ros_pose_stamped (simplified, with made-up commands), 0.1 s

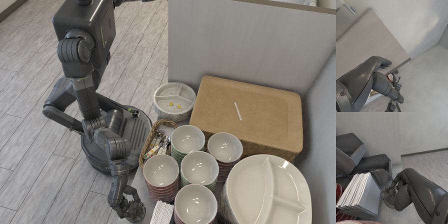R 345 -706 105, 61 -32 -72, -49 -87 -2, 0, tips 17 36 107, 19 52 108, 6 43 71, -10 40 63, -22 39 57. L 343 53 443, -38 -92 6, -93 37 -4, 96, tips 15 12 123, 21 -106 124, 4 -106 125, -13 -107 122, -28 -104 102. Camera 492 -954 983, -8 61 -78, 99 13 0
right_pose: {position: {x: 0.3448, y: -0.7059, z: 0.1047}, orientation: {x: 0.897, y: -0.239, z: 0.362, w: 0.085}}
right_gripper: {position: 0.0000}
right_thumb: {thumb_x: 0.0174, thumb_y: 0.0360, thumb_z: 0.1066}
right_index: {index_x: 0.0191, index_y: 0.0520, index_z: 0.1080}
right_middle: {middle_x: 0.0064, middle_y: 0.0433, middle_z: 0.0711}
right_ring: {ring_x: -0.0098, ring_y: 0.0404, ring_z: 0.0628}
right_little: {little_x: -0.0217, little_y: 0.0392, little_z: 0.0571}
left_pose: {position: {x: 0.3434, y: 0.0532, z: 0.4429}, orientation: {x: 0.371, y: -0.574, z: 0.418, w: 0.598}}
left_gripper: {position: 0.0960}
left_thumb: {thumb_x: 0.0150, thumb_y: 0.0119, thumb_z: 0.1231}
left_index: {index_x: 0.0211, index_y: -0.1056, index_z: 0.1242}
left_middle: {middle_x: 0.0040, middle_y: -0.1062, middle_z: 0.1253}
left_ring: {ring_x: -0.0126, ring_y: -0.1069, ring_z: 0.1215}
left_little: {little_x: -0.0282, little_y: -0.1044, little_z: 0.1022}

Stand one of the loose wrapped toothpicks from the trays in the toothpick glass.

right_pose: {position: {x: 0.3444, y: -0.7051, z: 0.1023}, orientation: {x: 0.897, y: -0.239, z: 0.362, w: 0.085}}
right_gripper: {position: 0.0005}
right_thumb: {thumb_x: 0.0182, thumb_y: 0.0385, thumb_z: 0.1057}
right_index: {index_x: 0.0194, index_y: 0.0503, index_z: 0.1073}
right_middle: {middle_x: 0.0062, middle_y: 0.0434, middle_z: 0.0706}
right_ring: {ring_x: -0.0099, ring_y: 0.0405, ring_z: 0.0626}
right_little: {little_x: -0.0210, little_y: 0.0392, little_z: 0.0575}
left_pose: {position: {x: 0.3436, y: 0.0529, z: 0.4428}, orientation: {x: 0.371, y: -0.574, z: 0.418, w: 0.598}}
